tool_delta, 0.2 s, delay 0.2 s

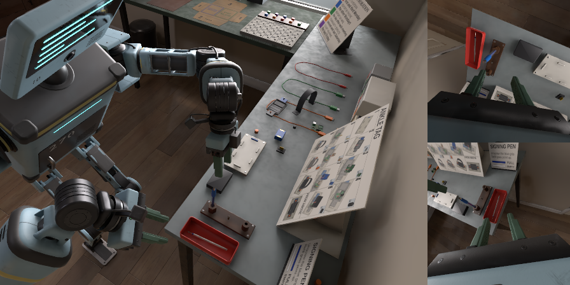R -89 617 274, 65 75 12, 5 12 -99, 38. L 57 626 468, 8 96 -25, 41 20 89, 56. Camera 806, 4 75 66, 100 -5 0

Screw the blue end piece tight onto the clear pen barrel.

R500500500 L496572474533470500503
